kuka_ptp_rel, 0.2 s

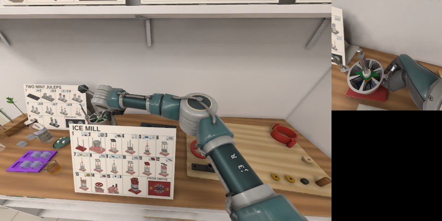R joints 96 -13 -93 66 63 -69 103, 576 316 185, -1 41 -91, 99 -15 -8, 10, tips 12 27 124, 16 59 125, 7 45 63, -10 42 57, -22 41 51. Torso joints 635. Base. Head 3 37. Camera 141 4 570, 79 4 -61, 5 -100 0

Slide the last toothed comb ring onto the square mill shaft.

GRIP(21.6)
SET_thumb({thumb_x 2.4, thumb_y -3.8, thumb_z 0.0})
SET_index({index_x -0.6, index_y 3.4, index_z -0.1})
SET_middle({middle_x 0.0, middle_y -2.0, middle_z 5.4})
SET_ring({ring_x 0.0, ring_y -0.3, ring_z 4.2})
SET_little({little_x 0.4, little_y -0.7, little_z 3.2})
